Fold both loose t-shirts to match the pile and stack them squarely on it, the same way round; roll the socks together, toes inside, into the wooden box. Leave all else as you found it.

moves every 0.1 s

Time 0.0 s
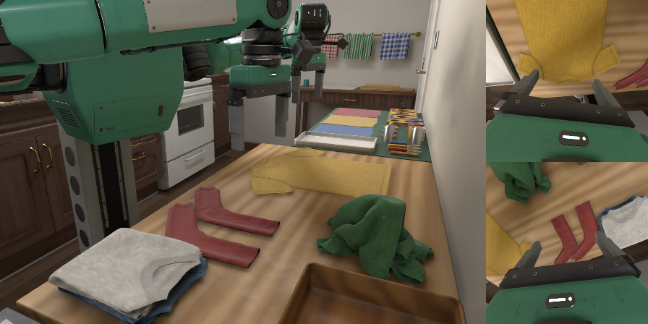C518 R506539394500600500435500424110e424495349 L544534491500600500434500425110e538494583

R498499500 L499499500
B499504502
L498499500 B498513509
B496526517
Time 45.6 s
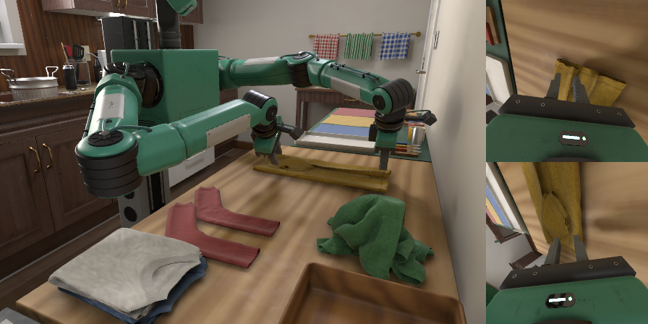C518 R522575483527577558467564431027e439545389 L596576471517591537461541418026e548514536

R498496499500502501500 L498495506498502501500
R496493498499504503500 L497491511496504503500
R495491498498505505500 L497488515495504504500
R495490498498506505500 L497488515494504504500
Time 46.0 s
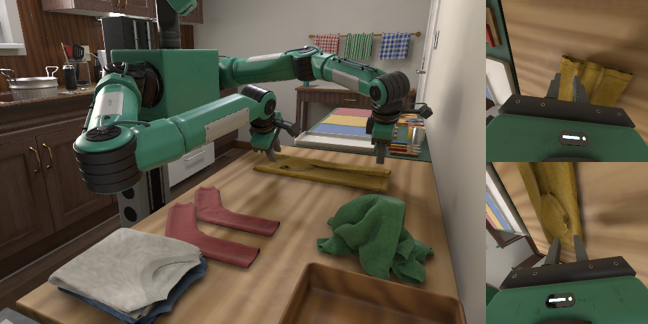C518 R521572482527579556461562432027e439543389 L595573475516593532456536418026e553510545

R495490497498506505500 L496488515494505504500
R494490496497506506500 L494487516494506505500
R494490497497507507500 L493487517493506505500
R494490498497507507500 L492487518493506505500
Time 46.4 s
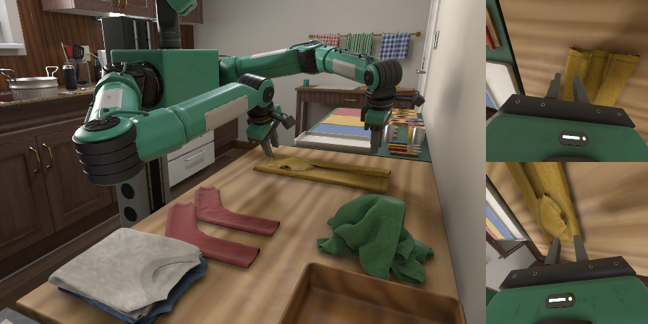C518 R519568480525583550449555434027e440539388 L593568482512597522446525419026e560505560

R494491498497508507500 L490489519493507506500
R494492499497508507500e505488499 L488491518493507506500
R494495501497509507500 L486494517493508505500
R495498502497510507500 L483497516494510504500
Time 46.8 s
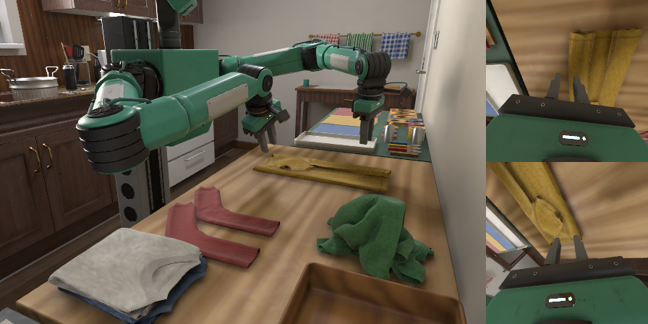C518 R516565479521588542433545441027e442534388 L587564490505599509434510425026e564504575

R495499503498511507500 L480499517495513503500e505501529
R495499504499512507500 L477499518496515502500e504500527
R495499504499513507500 L473498520496516502500e503500529
R494499504498514507500 L471499520496516502500
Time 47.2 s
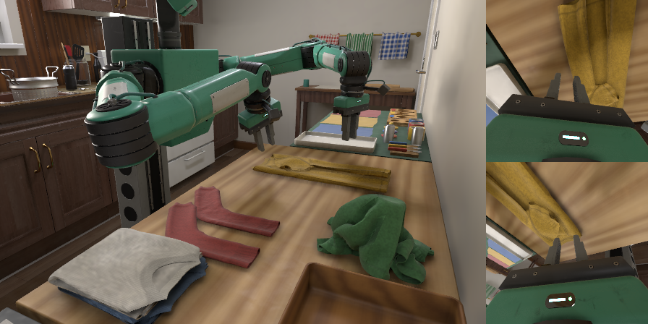C518 R514565481519591537418535454027e446532389 L577564498504600501418504442026e566504589

R494499504498514506500 L469500521497516502500
R495499504498513506500 L467500521497516502500
R495499504498513507500 L466499521496516502500
R494499504498513507500 L466499521496516502500e499503526
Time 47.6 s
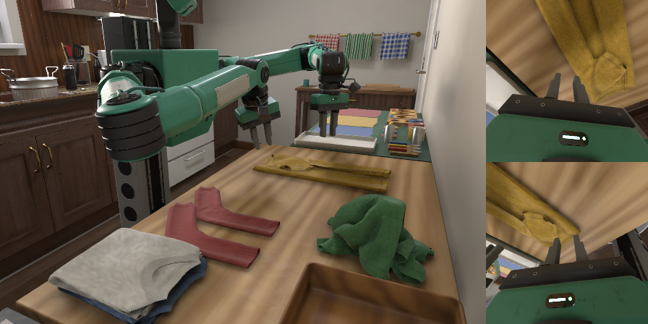C518 R512565482516594530407525472027e450530390 L562564507501600495407499464026e566505602

R494499505498514506500 L466499520497516502500e498500522
R494500504498514506500 L467499519497516502500
R495500504499513507500 L469499517496516502500
R495499504499513507500 L471499515496516501503
